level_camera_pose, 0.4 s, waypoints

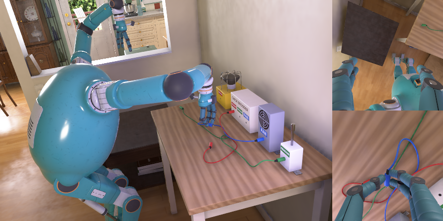R 107 593 1093, 0 100 -1, 59 0 81, 6, tips 0 -13 144, 12 10 146, -12 10 146. L -273 309 1558, 0 100 0, 49 0 -87, 126, tips 0 75 145, 12 -74 147, -12 -74 147. Base. Camera 665, -6 42 90, 99 13 0
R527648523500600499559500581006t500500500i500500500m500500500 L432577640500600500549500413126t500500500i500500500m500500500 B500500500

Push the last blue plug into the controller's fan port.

R538650522502600499518500598000t500518491i500486494m500486494
